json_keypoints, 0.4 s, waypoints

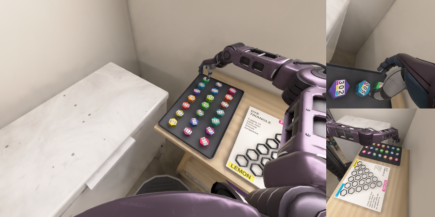R 635 -272 944, 0 0 -100, 95 31 0, 45, tips 13 10 105, 20 68 105, 5 68 105, -9 33 56, -18 33 50. Base. Camera 123 -9 1385, 57 -4 -82, -8 -100 0
{"arm": {"points": [635.0, -272.4, 1063.8, 604.1, -282.4, 943.8, 665.6, -262.0, 943.8], "thumb": [12.8, 10.5, 104.6], "index": [19.8, 67.9, 105.5], "middle": [5.2, 67.8, 105.4], "ring": [-8.6, 33.4, 55.8], "little": [-18.1, 32.5, 50.4]}, "base": [0.0, 0.0, 0.000]}

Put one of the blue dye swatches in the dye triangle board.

{"arm": {"points": [633.1, -276.9, 1038.8, 605.9, -285.3, 918.8, 659.8, -267.9, 918.8], "thumb": [12.8, 16.5, 104.1], "index": [19.8, 63.2, 105.4], "middle": [5.2, 63.1, 104.8], "ring": [-8.6, 33.4, 54.8], "little": [-18.1, 32.5, 49.4]}}
